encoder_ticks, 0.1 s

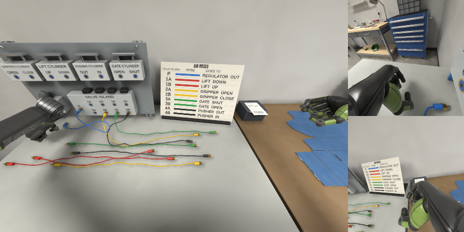R joints 122 102 -102 98 -55 62 -159, 408 -435 1081, 15 77 -62, 98 -18 1, 15, tips 17 26 106, 17 69 108, 6 43 74, -10 40 66, -22 39 59. L joints 78 60 -84 66 -136 93 -40, 525 615 885, 35 24 -91, 57 -82 1, 15, tips 17 -26 106, 17 -69 107, 6 -44 74, -10 -40 66, -21 -40 59. Torso joints 365. Base. Camera 106 -2 1343, 76 -1 -65, -2 -100 0
3431,3213,888,3163,1421,2757,238,15,17,26,106,17,69,108,6,43,74,-10,40,66,-22,39,59,2940,2731,1091,2795,502,3103,1597,15,17,-26,106,17,-69,107,6,-44,74,-10,-40,66,-21,-40,59,365,0,0,2048

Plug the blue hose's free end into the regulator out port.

3431,3213,888,3163,1421,2757,238,16,17,26,106,17,69,108,6,44,74,-10,40,66,-21,39,59,2941,2731,1091,2795,502,3103,1597,16,17,-26,106,17,-68,107,7,-44,75,-10,-40,66,-21,-40,59,365,0,0,2048
